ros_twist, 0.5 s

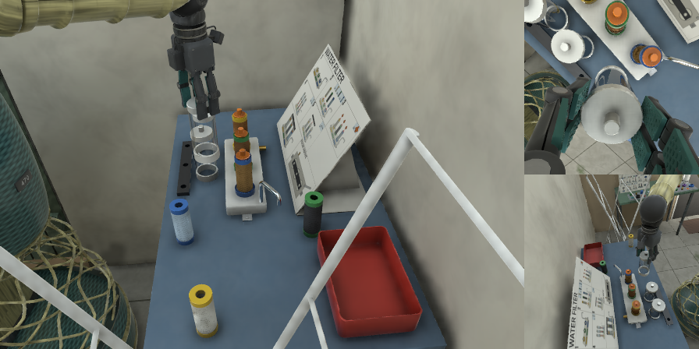R 649 63 282, 0 0 -100, 66 -75 0, 56. Camera 870 -714 721, -9 77 -63, 100 9 -3

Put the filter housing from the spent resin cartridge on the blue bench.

twist: {linear: {x: -0.045, y: 0.000, z: -0.167}, angular: {x: 0.00, y: 0.00, z: -2.13}}
gripper: {position: 0.043}
